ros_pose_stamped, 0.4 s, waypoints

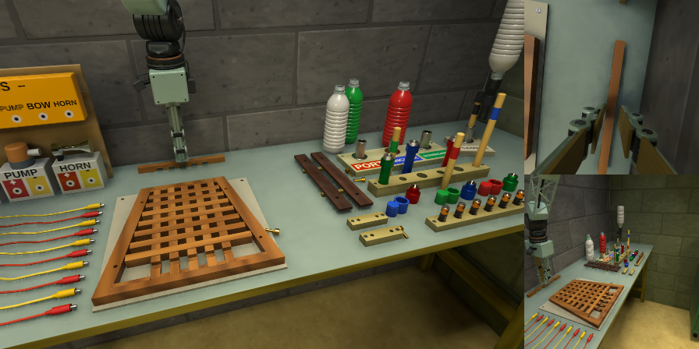R 983 -345 50, 9 0 -100, 100 0 9, 26. Base. Camera 152 -356 429, 84 -23 -50, -27 -96 -2
pose: {position: {x: 0.9835, y: -0.3453, z: 0.0496}, orientation: {x: 0.708, y: 0.705, z: 0.030, w: 0.031}}
gripper: {position: 0.0256}
base: {forward: 0.0000, left: 0.0000, turn_left: 0.000}

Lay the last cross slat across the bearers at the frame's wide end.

pose: {position: {x: 0.9829, y: -0.3451, z: 0.0376}, orientation: {x: 0.708, y: 0.705, z: 0.030, w: 0.031}}
